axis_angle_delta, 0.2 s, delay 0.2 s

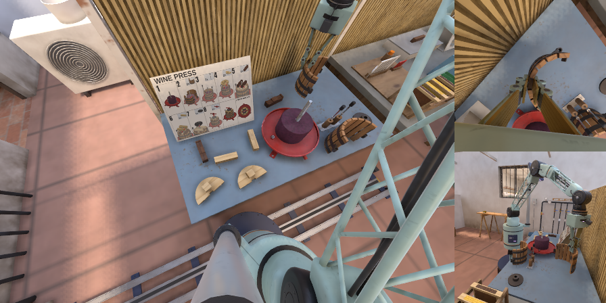R 807 468 931, 1 1 -100, 24 -97 -1, 12. Base. Head 45 66. Camera 22 252 1443, 29 29 -91, 70 -71 0

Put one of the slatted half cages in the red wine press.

position: -5.0 -3.9 7.1; rotation: -0.03 0.03 1.00 21.4; gripper: 0.0
base: 0.0 0.0 0.0
